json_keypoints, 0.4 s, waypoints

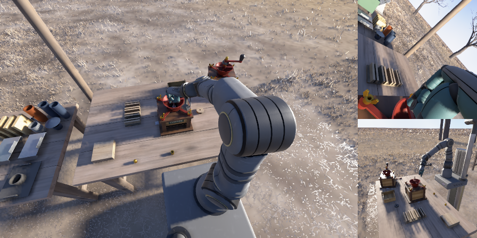R 470 94 1034, 18 18 -97, 68 68 26, 0, tips 18 37 68, 15 38 104, 5 37 62. Base. Head -11 54. Camera 10 144 1524, 57 -12 -81, -20 -98 0
{"arm": {"points": [448.0, 71.8, 1150.1, 463.1, 86.8, 1031.6, 476.7, 100.4, 1036.7], "thumb": [17.9, 36.8, 67.6], "index": [15.0, 37.7, 103.7], "middle": [5.3, 36.8, 62.4]}, "base": [0.0, 0.0, 0.000], "head": [-0.200, 0.948]}

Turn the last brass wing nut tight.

{"arm": {"points": [449.8, 124.1, 1090.5, 464.4, 139.2, 972.0, 478.1, 152.9, 977.1], "thumb": [17.9, 37.3, 67.7], "index": [15.1, 38.3, 104.2], "middle": [5.5, 37.0, 62.8]}, "head": [-0.200, 0.945]}
